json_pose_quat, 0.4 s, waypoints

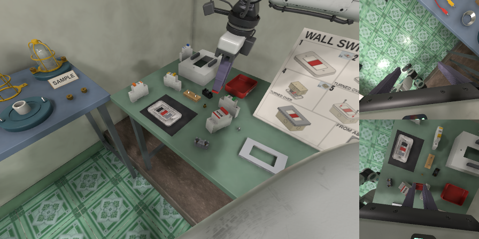R 464 -363 132, 11 6 -99, 49 -87 0, 23. L 380 360 176, 0 0 -100, 90 -44 0, 128. Base. Head -29 48. Camera 139 -38 456, 58 -33 -74, -49 -87 0
{"right": {"position": [0.464, -0.363, 0.132], "rotation": [0.015, -0.965, -0.253, -0.060], "gripper": 0.023}, "left": {"position": [0.380, 0.360, 0.176], "rotation": [0.000, -0.848, -0.530, 0.001], "gripper": 0.128}, "base": [0.000, 0.000, 0.000], "head": [-0.510, 0.838]}

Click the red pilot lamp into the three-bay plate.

{"right": {"position": [0.538, -0.223, 0.108], "rotation": [0.012, -0.982, -0.175, -0.063], "gripper": 0.000}, "head": [-0.507, 0.838]}
